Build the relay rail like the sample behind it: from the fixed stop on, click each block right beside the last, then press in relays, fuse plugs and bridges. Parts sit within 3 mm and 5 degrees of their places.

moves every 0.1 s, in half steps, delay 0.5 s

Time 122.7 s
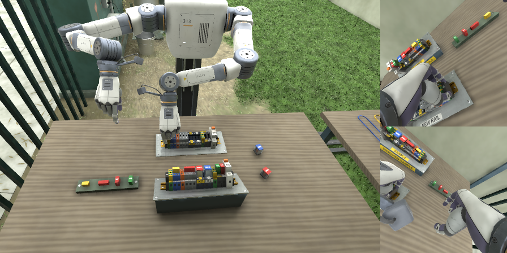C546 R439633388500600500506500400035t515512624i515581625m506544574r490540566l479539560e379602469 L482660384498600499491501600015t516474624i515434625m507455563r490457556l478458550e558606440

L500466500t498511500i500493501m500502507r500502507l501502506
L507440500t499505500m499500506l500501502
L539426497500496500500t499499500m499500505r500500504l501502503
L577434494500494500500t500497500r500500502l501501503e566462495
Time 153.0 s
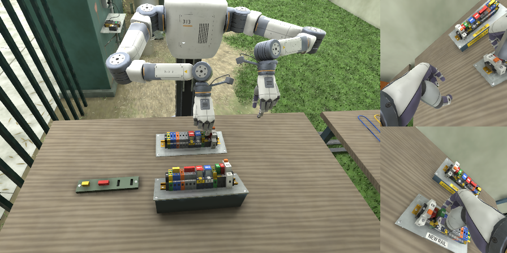C546 R522650388500600500512500401009t515531624i516566625m507545562r490543556l478542551e437612430 L571634402500600500489500599027t515482624i515425625m507457574r490460566l479460559e635594477

R509508505493500508500
R506504501
hold
R500504500
R500508500
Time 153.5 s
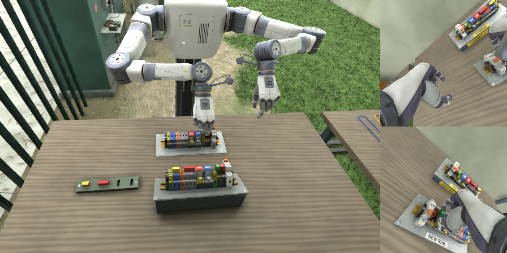C546 R522651389498600498512498401009t515531624i516566625m507545562r490543556l478542551e438612430 L571634402500600500489500599027t515482624i515425625m507457574r490460566l479460559e635594477

R500512500
hold
R500504500
Rt503514496i502485496
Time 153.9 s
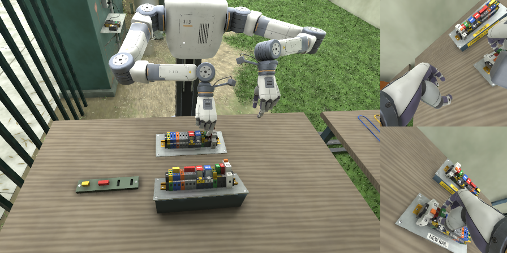C546 R523652389496600495511496401009t515531624i516566625m507545562r490543556l478542551e439612430 L571634402500600500489500599027t515482624i515425625m507457574r490460566l479460559e635594477

hold
R500502500t503518494i502482494m500500501
R498506499501500494500t503529489i504472488r500500501
R496512500502500489500t504533486i505468485
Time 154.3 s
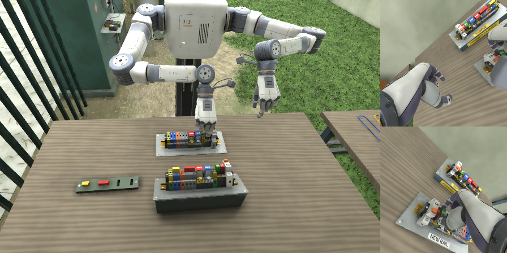C546 R523654389496600495512496401009t515531624i516565625m507545562r490543556l478542551e439613430 L571634402500600500489500599027t515482624i515425625m507457574r490460566l479460559e635594477

R496518500t504534485i505467485
R497522501r500500499
R498530499t505533485m500500499
R497534498
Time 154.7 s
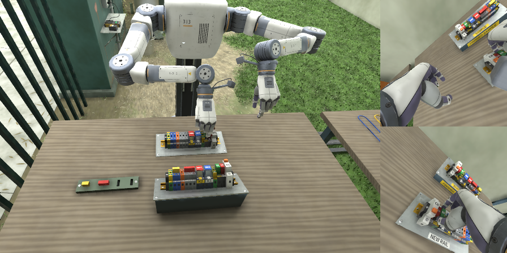C546 R522655389498600496511496401009t515531624i517565625m507545563r490543556l478542551e439614430 L571634402500600500489500599027t515482624i515425625m507457574r490460566l479460559e635594477

R497534498t504533485
hold
hold
R499520497t502518494i502483494
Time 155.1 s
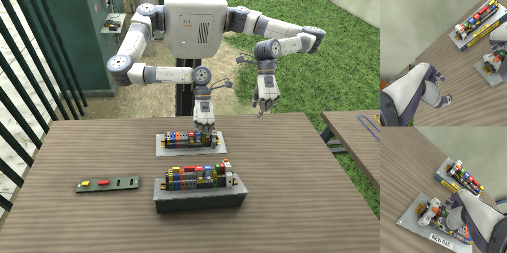C546 R522655389501600495511495401008t515532624i517565625m507545563r490543556l478542551e437616431 L571633403500600500489500599027t515482624i515425625m507457574r490460566l479460559e635594477

R499508497t501500500i500499500
R499504497t500498500i500502500
R499502497t500496500i500504500
R500500500t500490500i500509500m500499503r500499502l500499501
R498492499t500489500i499508500m500498507r500497503l501497503e499488497
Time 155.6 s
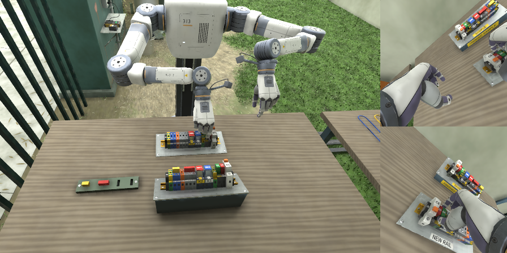C546 R522656389501600495511495401008t515532624i517565625m507545562r490543556l478541551e437616431 L571633403500600499489501599027t515482624i515425625m507457574r490460566l479460559e635594477

R491470495i499504500m500498507r500499505l500498505
R478450487t500497500m500499507r500499503
R441462466t500501500m499501505r500500502l500500502
R407488445502502501500r500500504l500501503
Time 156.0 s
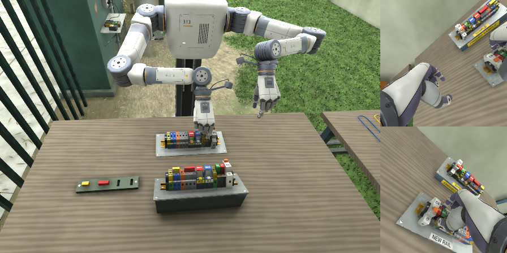C546 R522656389500600496511496401016t515526624i517570625m507545563r490543556l478541551e437616431 L571634402500600500489500599027t515482624i515425625m507457574r490460566l479460559e635594477

R384504432m500501502e419490524
R385506430503502499500e421490528
R384506429m500500501r500500502l501500501e430492528
R386506433e440494527
